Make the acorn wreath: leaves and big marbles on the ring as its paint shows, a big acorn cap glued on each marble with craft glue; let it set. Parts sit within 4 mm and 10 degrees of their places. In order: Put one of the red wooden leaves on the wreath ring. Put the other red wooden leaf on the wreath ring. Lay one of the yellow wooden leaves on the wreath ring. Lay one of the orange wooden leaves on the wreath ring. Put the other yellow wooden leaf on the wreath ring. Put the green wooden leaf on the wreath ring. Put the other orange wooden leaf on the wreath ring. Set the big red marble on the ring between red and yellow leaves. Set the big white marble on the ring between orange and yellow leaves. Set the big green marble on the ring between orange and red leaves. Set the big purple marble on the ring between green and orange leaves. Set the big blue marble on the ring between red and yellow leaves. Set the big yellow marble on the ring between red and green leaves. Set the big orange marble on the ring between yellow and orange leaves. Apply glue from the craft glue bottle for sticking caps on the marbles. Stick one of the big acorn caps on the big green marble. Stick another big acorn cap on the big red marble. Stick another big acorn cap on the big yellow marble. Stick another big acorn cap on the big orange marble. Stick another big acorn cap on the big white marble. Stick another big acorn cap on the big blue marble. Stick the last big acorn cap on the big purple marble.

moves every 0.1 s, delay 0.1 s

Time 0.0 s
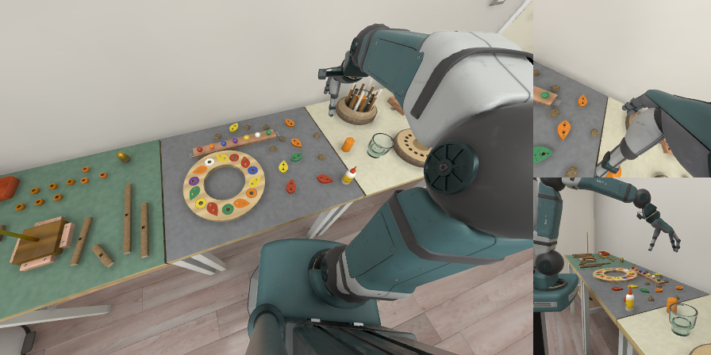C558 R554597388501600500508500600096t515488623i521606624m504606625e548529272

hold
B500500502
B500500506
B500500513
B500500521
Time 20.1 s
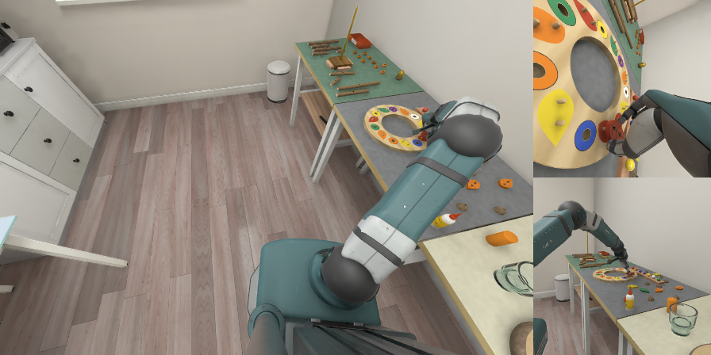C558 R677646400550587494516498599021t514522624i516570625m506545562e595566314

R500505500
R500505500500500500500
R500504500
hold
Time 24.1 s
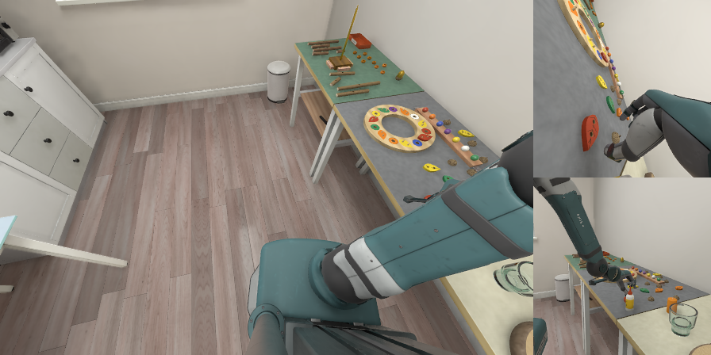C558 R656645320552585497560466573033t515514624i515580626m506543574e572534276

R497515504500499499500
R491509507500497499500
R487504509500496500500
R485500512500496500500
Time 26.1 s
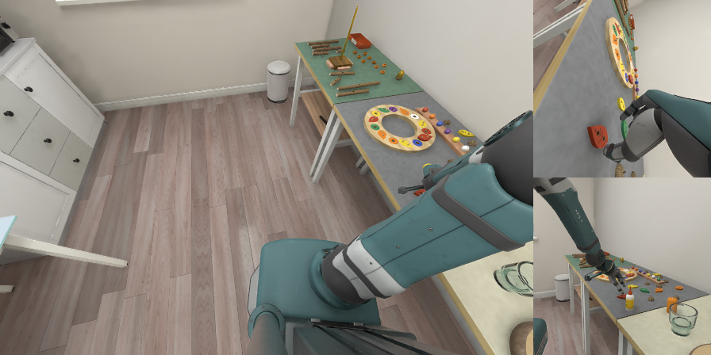C558 R649645333551585488536492593034t516513624i515580626m506543574e569533278

R502505499494496501500
R501504499497498500500
hold
hold
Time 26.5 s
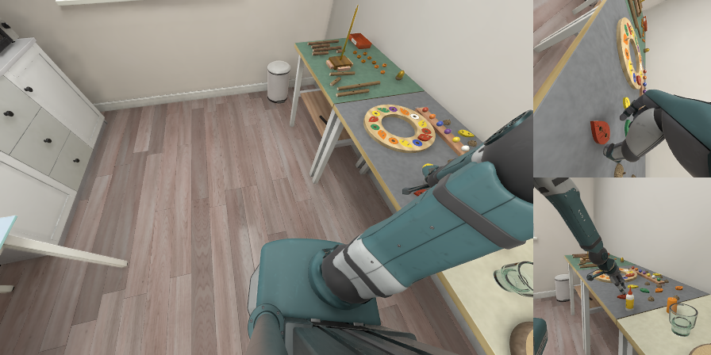C558 R650647333551584483532500595034t516513624i515580626m506543574e570534279

hold
R501503499501502502500
R502507498502505504500
R502511498502506505500
R502513498502505505500t500505500i500495500
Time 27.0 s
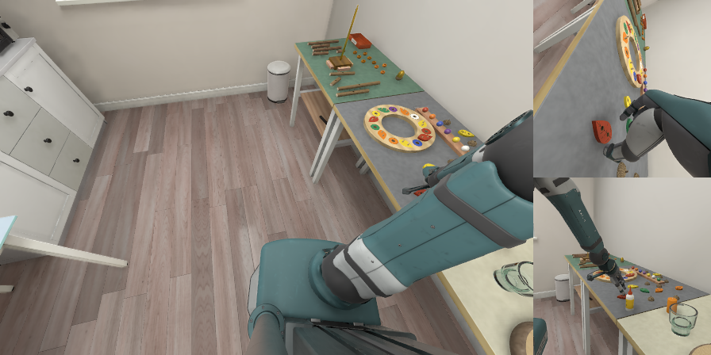C558 R650648332548586483535499594034t516513624i515580626m506543574e571534279

R501513499
R501512499i500495500
R500507500t500504500i500494500
Rt500504500i500494500
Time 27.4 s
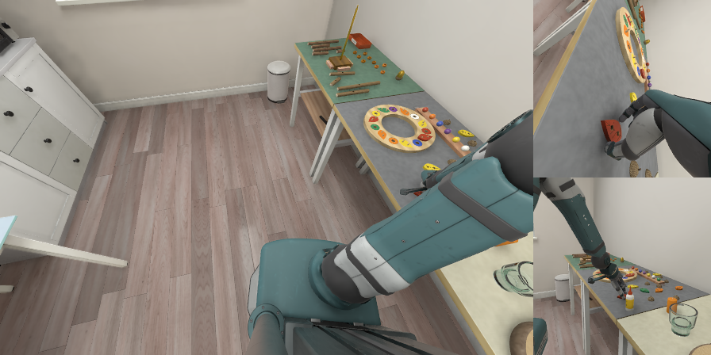C558 R650653332543588482539499592027t516517624i515575626m506543574e575536282

Rt500504500i500494500
Rt500504500i500493500
Rt501505500i500493500
Rt501501500i500496499
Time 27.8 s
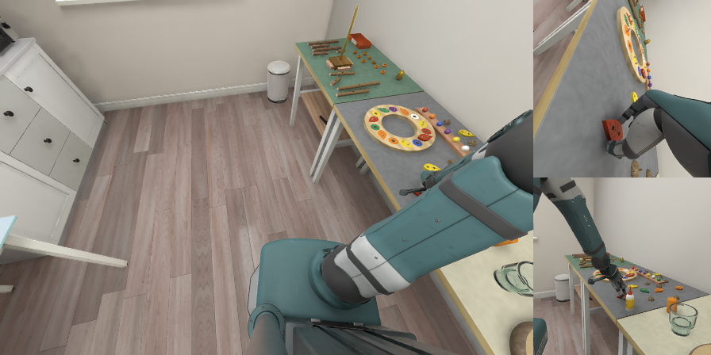C558 R650654332544588482539499592023t514520624i515571626m506543574e575536282

Rt501506499i501493498m500500499
Rt502510498i502490497m500500497
Rt502511498i502489497
R500501500t502512498i502488497m500500497
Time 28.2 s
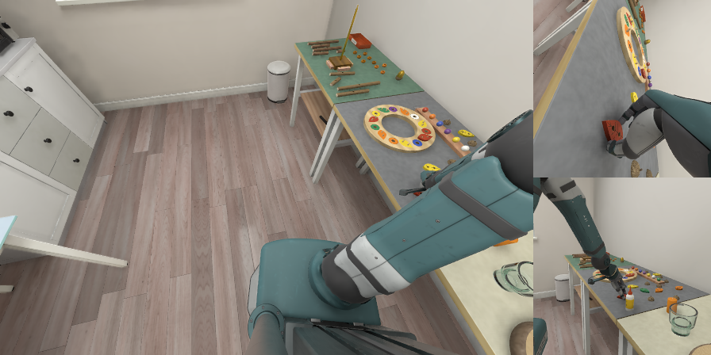C558 R650654332544588482539499592021t514520624i515569625m506544572e575536282

R500500500t501511498m500500497
Ri501489498m500500497
R500499500t501510498i501491498m500500497
R500496500t501506499i500494499m500500497
R500492501t501505499i500495499m500500497
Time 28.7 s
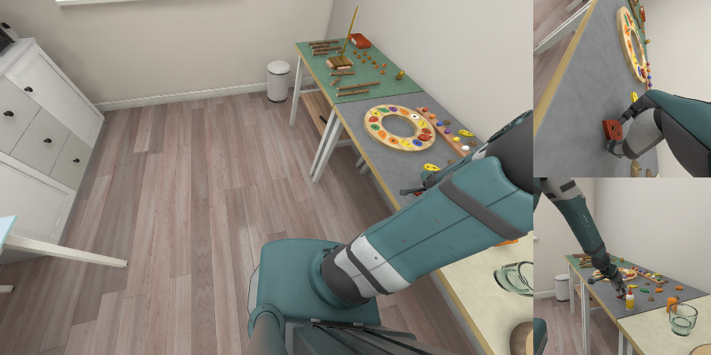C558 R650653332543588482539499592021t515521624i515569625m506544568e575536282

R499486503m500501498
R498480507500498500500m500501500
R496477520499495500500m500500501
R494478534499491499500
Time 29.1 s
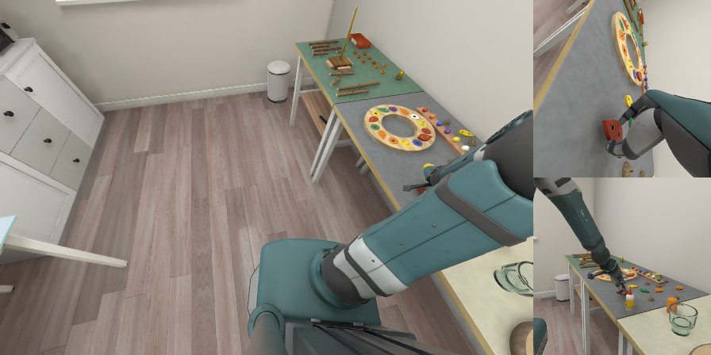C558 R650647334544588483537499593022t515520624i515569625m506544566e572534280

R492484546498489499500
R490491551498488499500
R488497554498488499500t500506499i501494499
R487499556499488498500t500507499i501493499
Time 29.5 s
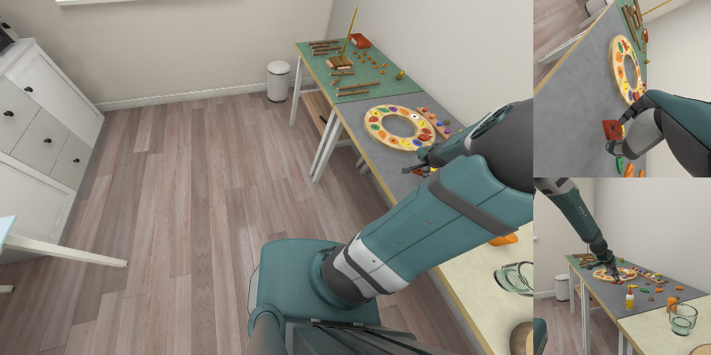C558 R647641352547587488522502598022t515520624i515569625m506544566e570535283

R487500556499488498500t500509499i501492498m500501499
R488500556499489498500t500510499i501490498m500501498
R488501556499489499500
R487500557499489498500t500512498i502489498m500500498
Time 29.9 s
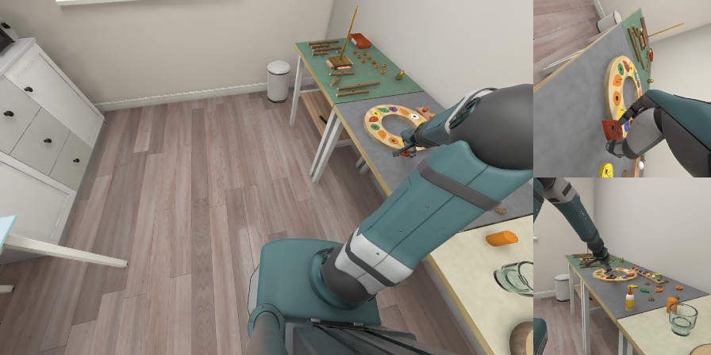C558 R643641375551586494506504600021t515520624i515569625m506545565e573539293

R487500556499490498500
R487500555499490498500
R487500555499491498500m500500499
R488500555499491498500
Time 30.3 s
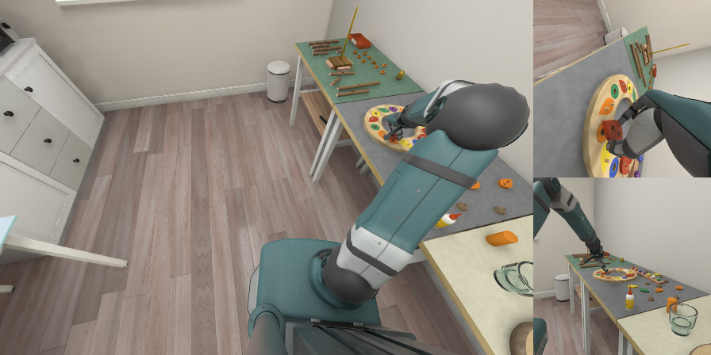C558 R638641398554584499491506599021t514521624i515569626m506545563e575546305

R488501555499492498500
R488502554499492498500
R488503550500493498500
R490504544500494498500
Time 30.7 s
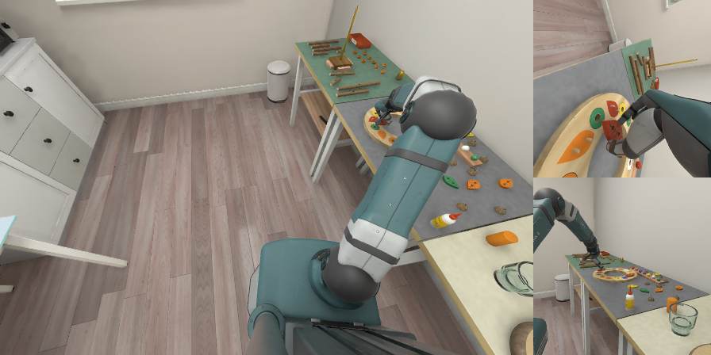C558 R634642420555583504480509598021t514521624i515569626m506545563e577556318

R493506531500496499500
R495507519500497499500
R497504508t501510498i501490497
Rt501506499i500494499
